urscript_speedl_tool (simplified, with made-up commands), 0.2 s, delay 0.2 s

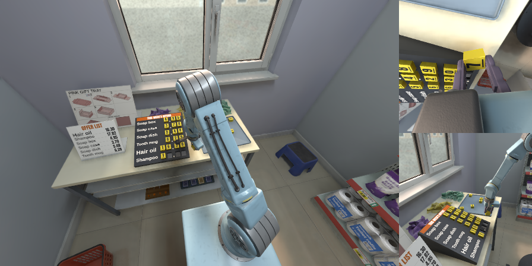R -40 645 516, -4 98 18, 59 17 -79, 32. Camera 731, 0 73 69, 100 0 0

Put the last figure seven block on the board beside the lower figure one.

speedl(in_tool([-0.230, -0.045, -0.007, 0.14, 0.05, 0.62]), a=5)
rq_move(250)
